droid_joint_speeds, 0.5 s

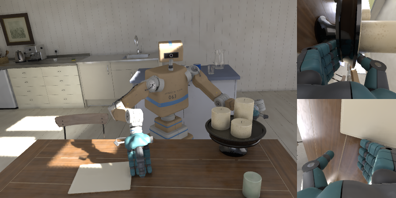R joints 31 77 74 -119 76 22, 620 -717 53, 47 -26 -85, -73 42 -53, 84, tips 0 -56 180, 43 53 183, 14 53 183, -14 53 183, -43 53 183. L joints 61 12 56 97 -79 109, 709 -70 117, 3 -100 -7, 2 -7 100, 46, tips 0 34 178, 43 -37 184, 14 -37 184, -14 -37 184, -43 -37 184. Torso joints 275. Camera 1375 -1186 736, -76 55 -34, 61 79 -7

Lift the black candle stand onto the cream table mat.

[0.01, 0.01, -0.02, 0.01, 0.01, -0.02, 0.43, 0.000, -0.010, 0.000, 0.000, 0.007, 0.000, 0.000, 0.009, 0.000, 0.000, 0.008, 0.000, 0.000, 0.008, 0.000, 0.00, 0.00, -0.01, 0.00, 0.00, -0.01, 0.80, 0.000, 0.000, 0.000, 0.000, 0.000, 0.000, 0.000, 0.000, 0.000, 0.000, 0.000, 0.000, 0.000, 0.000, 0.000, 0.000]
